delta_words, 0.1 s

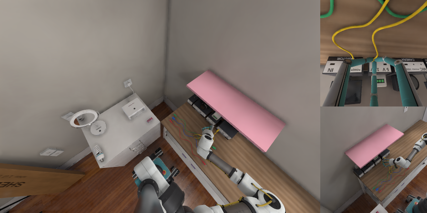R 447 959 281, 48 70 54, -38 -39 84, 4, tips 0 -8 200, 7 6 200, -6 7 200. Base. Camera 1761, 0 88 47, 100 1 0

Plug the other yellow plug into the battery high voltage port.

R down 4 away 3 tipaway 0 close 4t500507498i495493497m501498500 B500500500
